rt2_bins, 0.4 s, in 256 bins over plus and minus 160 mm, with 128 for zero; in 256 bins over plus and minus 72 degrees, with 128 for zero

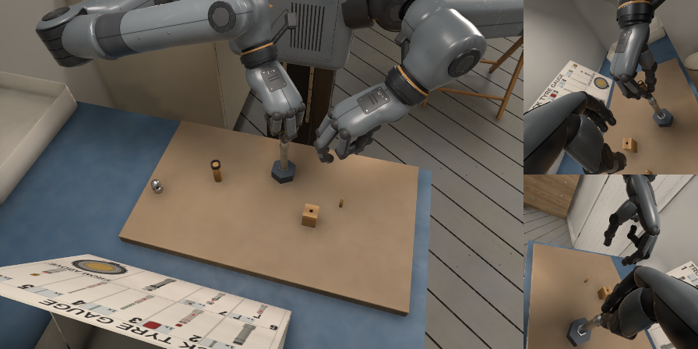R 357 60 168, 1 2 -100, 71 70 2, 2, tips 17 36 123, 24 53 125, 6 56 125, -13 41 58. L 407 175 207, 3 -5 -100, -53 85 -5, 44, tips 17 -16 124, 26 -77 125, 6 -77 125, -13 -40 67. Camera 851 171 726, -55 -18 -81, -28 96 -3

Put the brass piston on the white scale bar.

0 128 128 127 128 128 128 255 128 128 128 128 128 128 128 128 128 128 128 128 128 128 128 128 128 128 137 128 128 128 128 128 128 128 128 128 128 128 128
